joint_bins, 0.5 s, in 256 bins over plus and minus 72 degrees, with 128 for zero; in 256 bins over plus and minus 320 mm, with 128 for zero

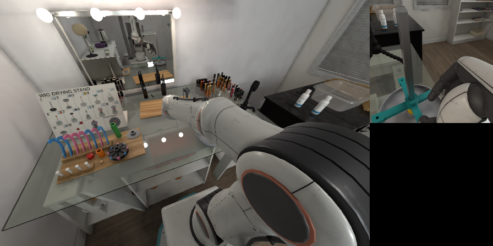R joints -6 -12 130 -75 94 135, 433 -161 133, 39 -33 -86, -64 -77 0, 19, tips 21 38 177, 22 96 178, 9 62 105, -14 57 94, -30 55 84. Torso joints 317. Base. Camera 18 128 632, 68 -25 -69, -34 -94 0

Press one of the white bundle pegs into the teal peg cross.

93 121 129 132 132 104 8 128 130 128 128 126 128 128 128 128 128 128 128 128 128 128 128 128 128 128
